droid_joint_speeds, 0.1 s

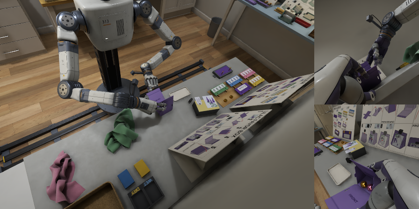R joints 48 25 -42 87 82 -59 25, 586 10 81, -34 68 -65, 89 45 1, 96, tips 15 -12 123, 23 106 124, 7 106 125, -10 40 66, -21 39 60. L joints 26 43 -80 118 -77 -58 109, 480 47 22, 85 -33 -41, -38 15 -91, 17, tips 15 -24 124, 15 -69 125, 7 -43 74, -10 -40 66, -21 -39 60. Torso joints 583. Base. Camera 964 -326 802, -41 38 -83, 55 83 11

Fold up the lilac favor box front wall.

[0.00, 0.00, 0.00, 0.00, 0.00, 0.00, 0.00, 0.00, 0.000, 0.000, 0.000, 0.000, 0.000, 0.000, 0.000, 0.000, 0.000, 0.000, 0.000, 0.000, 0.000, 0.000, 0.000, 0.21, 0.01, 0.20, 0.10, 0.43, 0.18, -0.22, 0.82, 0.000, 0.000, 0.000, 0.000, 0.000, 0.000, 0.000, 0.000, 0.000, 0.000, 0.000, 0.000, 0.000, 0.000, 0.000, 0.000, 0.000, 0.000, 0.00]
